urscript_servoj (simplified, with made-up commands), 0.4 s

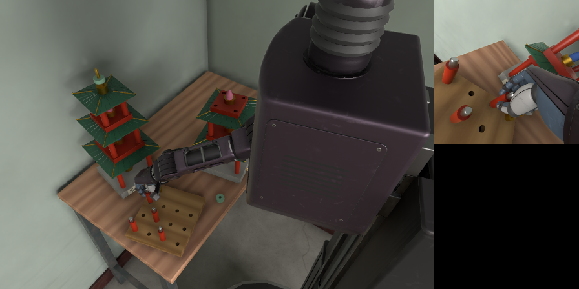R joints 9 16 -31 69 -8 -40 47, 462 -149 854, 0 0 -100, 99 -12 0, 10, tips 13 28 104, 20 50 105, 5 51 105, -8 34 51, -18 34 46. Torso joints 929. Base. Camera 69 319 1703, 23 -64 -74, -94 -33 0
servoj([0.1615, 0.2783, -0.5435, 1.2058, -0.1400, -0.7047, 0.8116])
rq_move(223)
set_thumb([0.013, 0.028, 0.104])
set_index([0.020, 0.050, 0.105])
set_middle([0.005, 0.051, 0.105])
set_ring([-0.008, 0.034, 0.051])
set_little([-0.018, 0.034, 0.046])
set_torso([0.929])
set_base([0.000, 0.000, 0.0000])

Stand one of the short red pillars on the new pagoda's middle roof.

servoj([0.0611, 0.4184, -0.4949, 1.5894, -0.0637, -0.9543, 0.8290])
rq_move(255)
set_thumb([0.014, 0.037, 0.101])
set_index([0.019, 0.045, 0.104])
set_middle([0.005, 0.045, 0.103])
set_ring([-0.008, 0.034, 0.049])
set_little([-0.018, 0.034, 0.044])
